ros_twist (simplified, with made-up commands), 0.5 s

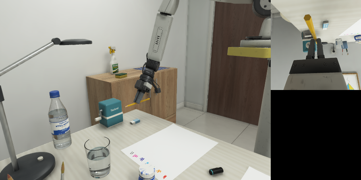R 501 -259 83, 53 26 -81, -44 90 0, 6. Camera 719 482 351, -26 -93 -27, -96 28 -4

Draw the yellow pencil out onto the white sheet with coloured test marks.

twist: {linear: {x: -0.024, y: 0.221, z: -0.019}, angular: {x: 0.00, y: 0.02, z: 0.00}}
gripper: {position: 0.000}
